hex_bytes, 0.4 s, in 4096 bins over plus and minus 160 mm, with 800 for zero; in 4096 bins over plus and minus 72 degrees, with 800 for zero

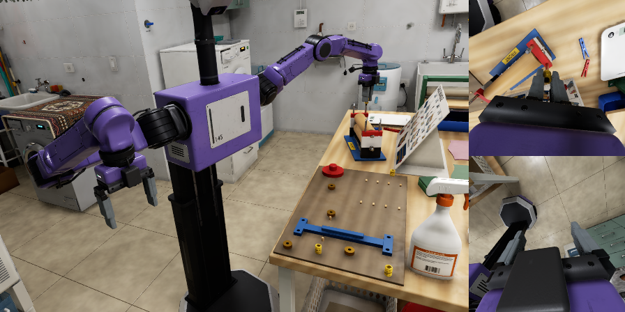R -261 391 609, 0 100 0, -68 0 -73, 94. L 599 455 1536, -1 100 0, 83 1 56, 17. Base. Camera 661, -4 42 91, 100 9 0

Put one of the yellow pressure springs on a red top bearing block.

8008008008008008000007FF807888800800800E7B800800800
